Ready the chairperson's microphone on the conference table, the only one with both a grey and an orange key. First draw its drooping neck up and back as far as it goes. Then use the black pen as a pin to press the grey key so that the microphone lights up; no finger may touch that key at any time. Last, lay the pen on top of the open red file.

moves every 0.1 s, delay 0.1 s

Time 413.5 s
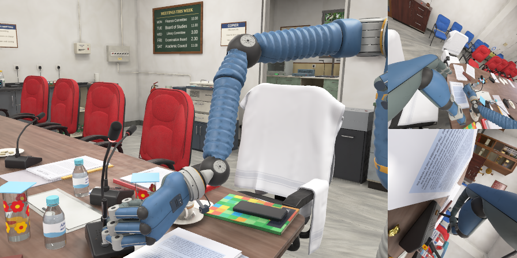C511 R446601452403520511494521402000t530559676i533586679m511573601r482569590e541492541 L588504398442549565563477574154t526517696i537333699m507332700r478331694e752430364

Ri501495497
Rt502506497i501494497
Rt502507497i501493496
Rt502508497i501492496
Rt502509496i502491495
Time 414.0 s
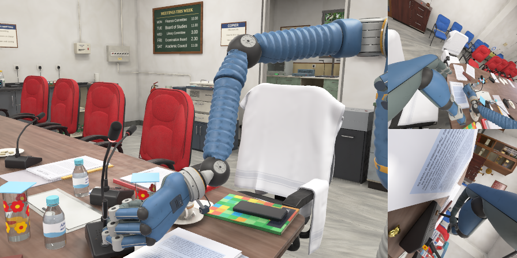C511 R446601452403520511494521402000t529559676i533586679m511573601r482569590e542493541 L588504398442549565563477574154t526517696i537333699m507332700r478331694e752430364

hold
R502496500
R503488498r500500499
R508477497499501499500e499488501
R518465498497503497500t502508497i501492496e496480508
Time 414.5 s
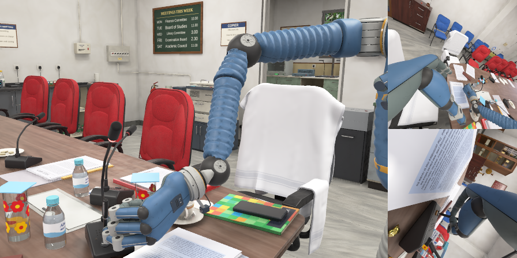C511 R446600452403520511494521402000t530559676i534586679m511573601r482569590e541492541 L588504398442549565563477574154t526517696i537333699m507332700r478331694e752430364

R531458504493506495500t502507497i501493497e495473517
R547460513488509491500t502508496i501492496e494471526
R558464522484512489500t502509496e494476532
R564469528482514488500t502510496i502491495e496481536
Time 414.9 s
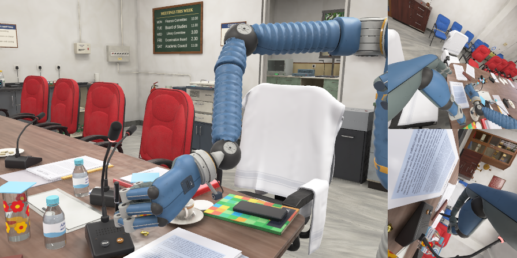C511 R456590453405527514490514401000t530559676i533585679m511573601r482569590e540484547 L588504398442549565564477574154t526517696i537333699m507332700r478331694e752430364

R563472533482515487500e497487539
R559473538482516487500e498490542
R552472543482516487500e500492546
R545473549482517487500e502495550
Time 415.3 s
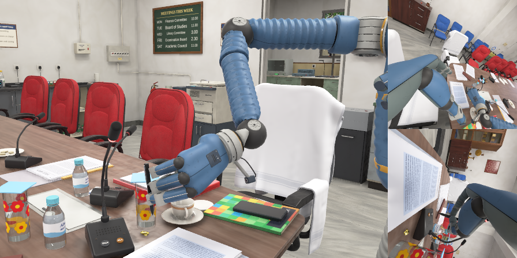C511 R475583463412544519477497403000t530560677i534585679m511573601r482569590e538478562 L588504398442549565563477574154t526517696i537333699m507332700r478331694e752430364

R537474554482517487500e505497558
R529475560483517486500 Le493499501
R521476566482516486500e514498573
R514476571482516486500e521501583
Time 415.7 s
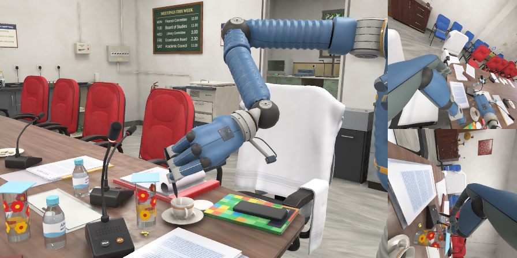C511 R487576482425562522459481411000t530560677i534585679m511573601r482569590e541475588 L588504398442549565563477574154t526517696i537333699m507332700r478331694e752430365

R508479575482516486500
R503484578482516486500
R499488578482516486500
R496493578482516486500
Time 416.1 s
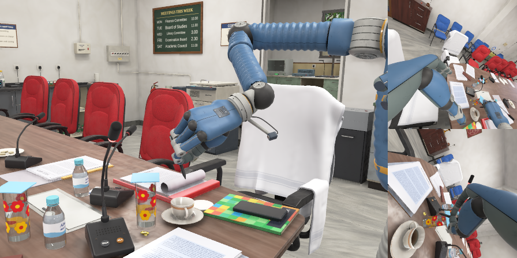C511 R490571504438576518443472423000t530560677i534585679m511573601r482569590e551478617 L588504398442549565563477574154t526517696i537333699m507332700r478331694e752430365

R492500578482516486500e551521577
R489506577482516486500e553522570
R486513576481516486500
R483519575481516487500
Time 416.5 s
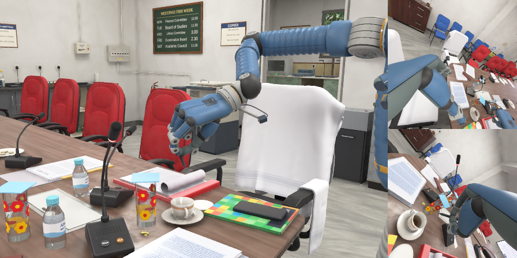C511 R487573526454588511427469439000t530560677i534585679m511573601r482569590e568486641 L588504398442549565563477574154t526517696i537333699m507332700r478331694e752430364

R481525575481515487500
R479529574481515488500
R478532574481515488500
R477533573482515488500
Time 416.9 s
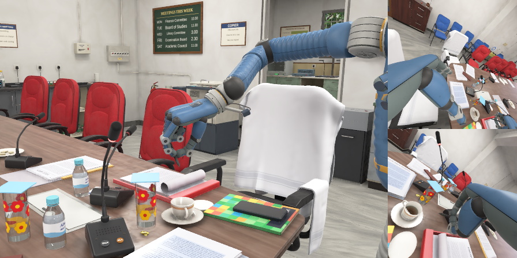C511 R482583548468595499415471457000t530560677i534585679m511573601r482569590e584492654 L588504398442549565563477574154t526517696i537333699m507332700r478331694e752430364

R477534573482515487500
R477534573482515487500
R478535572482515487500
R478536571482515488500
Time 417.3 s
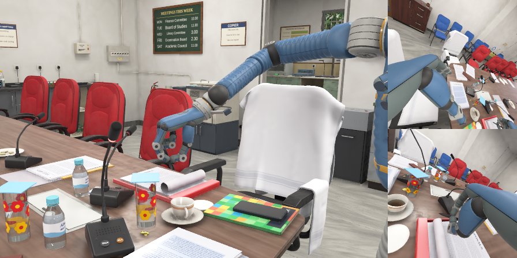C511 R476593566480597486407476473000t530560677i534585679m511573601r482569590e590493659 L588504398442549565563477574154t526517696i537333699m507332700r478331694e752430364

R480538565484514490500
R484542553488511492500
R489542537492508495500
R494538521
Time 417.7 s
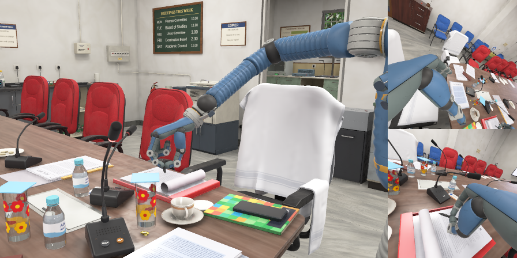C511 R470605584488595471402484489000t530560677i534585679m511573601r482569590e590490659 L588504398442549565563477574154t526517696i537333699m507332700r478331694e752430364

R498528510
R500515503501502500500
hold
R502500500
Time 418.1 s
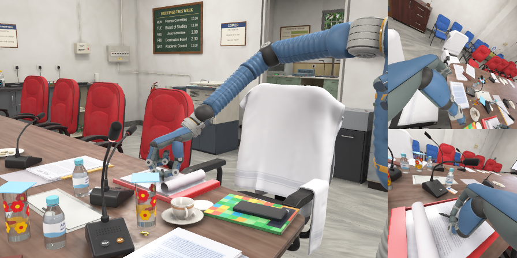C511 R469615588489594469401486492000t530560677i534585679m511573601r482569590e587493656 L588504398442549565563477574154t526517696i537333699m507332700r478331694e752430364

Rt502507497i501494497
Rt502504498i501496498
hold
Ri500496498
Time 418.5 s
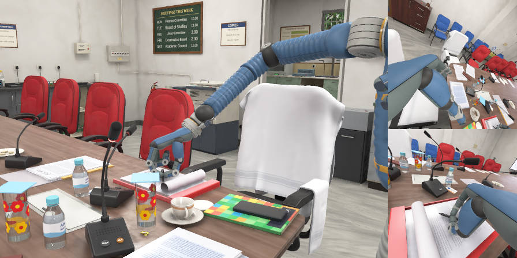C511 R469615588489595470401486493000t531559677i534586679m511573601r482569590e587494656 L588504398442549565563477574154t526517696i537333699m507332700r478331694e752430364

Rt501505498r500500501
R502496500
hold
hold
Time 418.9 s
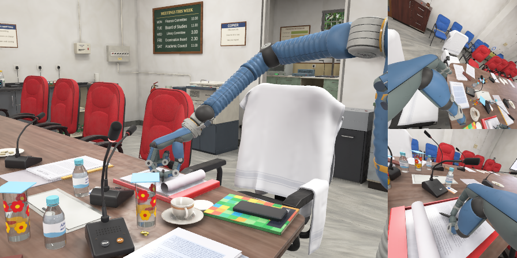C511 R469615588489595470401486493000t531559677i533586679m511573601r482569590e587494656 L588504398442549565563477574154t526517696i537333699m507332700r478331694e752430364

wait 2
R501498500
R502500500
R502502500
R502503500
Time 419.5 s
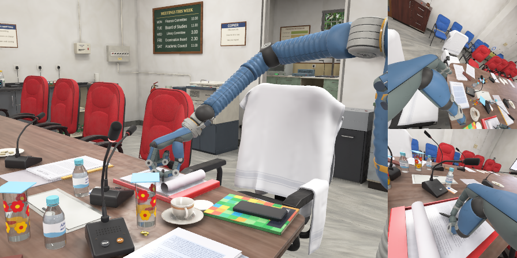C511 R469615588489595470401486493000t531559677i533586679m511573601r482569590e587494656 L588504398442549565563477574154t526517696i537333699m507332700r478331694e752430364

R501503500
R501503500
R501503500
R502503500
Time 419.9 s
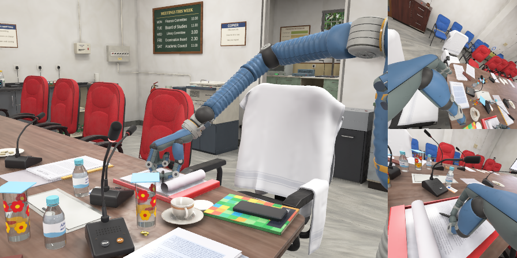C511 R469617588489595470401486492000t531560677i533586679m511573601r482569590e587495656 L588504398442549565563477574154t526517696i537333699m507332700r478331694e752430364

R502497500t501505498m500499500
R502497501t501506498i501494497
hold
hold
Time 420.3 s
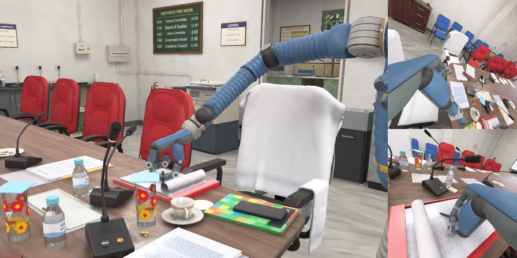C511 R469617588489595470401486492000t531560676i533586679m511572601r482569590e587495656 L588504398442549565563477574154t526517696i537333699m507332700r478331694e752430364

hold
hold
R502497500t501505498i501495498
R502496500t500502499i500498499
Rt500499500i500501500
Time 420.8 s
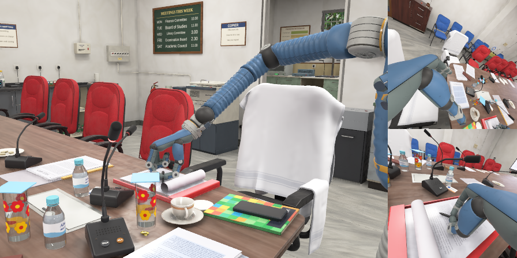C511 R469617588489595470401486493000t531559677i533586679m511572601r482569590e587495656 L588504398442549565563477574154t526517696i537333699m507332700r478331694e752430364

Rt500498500i500502500
Rt500497500i499504500
Rt500496500i499505500m500500501r500500501
Rt499488499i498514499m500499508r500498507
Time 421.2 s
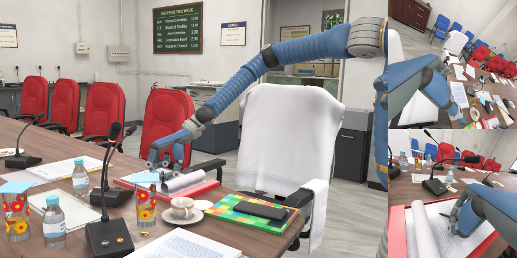C511 R469616588489595470401486493000t530558677i533588679m511572601r482569590e587495656 L588504398442549565563477574154t526517696i537333699m507332700r478331694e752430364

Rt500483499i498520499m500497512r500496510
Rt499481508i496525509m500498512r500496511
R501496500t498483516i495520515m499500509r500499508
R502492500t496482517m499501506r500500506
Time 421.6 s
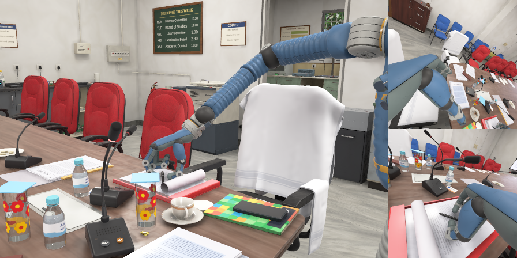C511 R469616588489595469401486493024t530542679i529613684m511569614r482565602e587494656 L588504398442549565563477574154t526517696i537333699m507332700r478331694e752430364

R505489500t496484512m500501504
R510481501501500501500t497486505i500500501
R516468501501500503500t496487502m500500501 L500499501
R526452500501500506500t497486499m500500501
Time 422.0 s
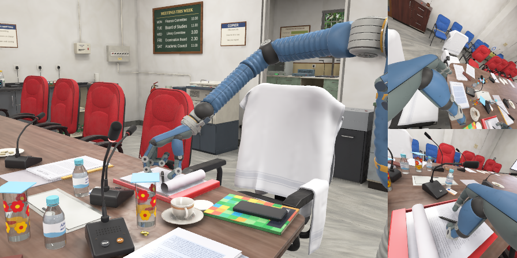C511 R469612587490595470401487492032t527537691i527620693m511570619r482565606e586491656 L588505398442549565563477574154t526517696i537333699m507332700r478331694e751430364

R534439497500500509500t500495500
R541437495500500509500t503502499e561510530
R541443495500500509500t503506500e557510525
R535453495500499507500t502504500e544507517
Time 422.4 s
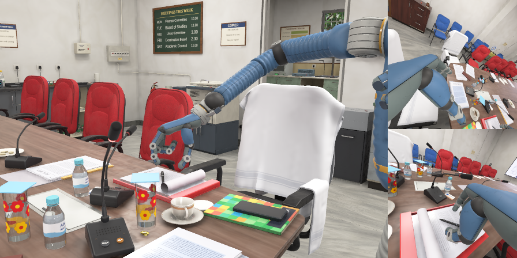C511 R479595587481594472403478493042t526528691i527620693m511570620r482565606e608494668 L588504399442549565564477574154t526517696i537333699m507332700r478331694e752430364

R527465496500498505500t500500501
R517478497t500499501
R510488499499499501500 L501499501
hold
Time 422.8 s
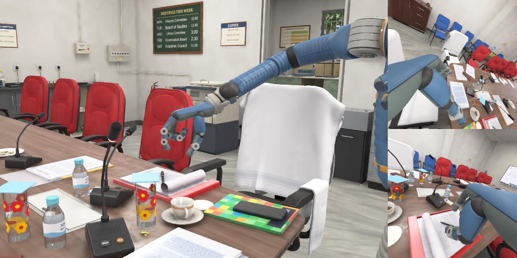C511 R486585585475593472404472492040t527530692i527620693m511570620r482565606e617495671 L588504398442549565563477574154t526517696i537333699m507332700r478331694e751430365

hold
R502497500
hold
hold
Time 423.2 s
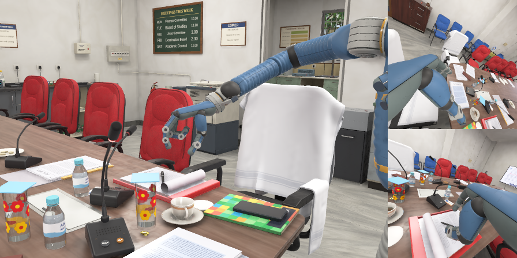C511 R487584586476593471404473493040t527530692i527620693m511570620r482565606e617495671 L588504398442549565563477574154t526517696i537333699m507332700r478331694e751430364

hold
hold
hold
hold
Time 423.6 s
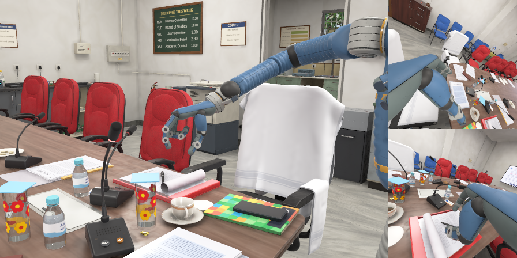C511 R487584586476593471404473493040t527530692i527620693m511570620r482565606e617494671 L588504398442549565563477574154t526517696i537333699m507332700r478331694e752430364

hold
hold
hold
hold
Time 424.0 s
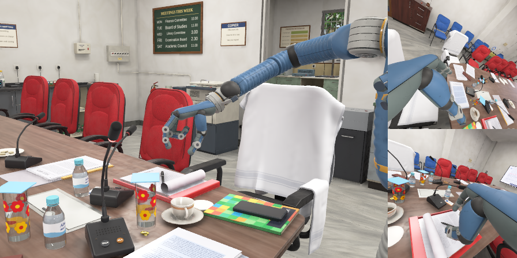C511 R487584586476593471404473492040t527530692i527620693m511570620r482565606e617494671 L588504398442549565563477574154t526517696i537333699m507332700r478331694e752430364

done
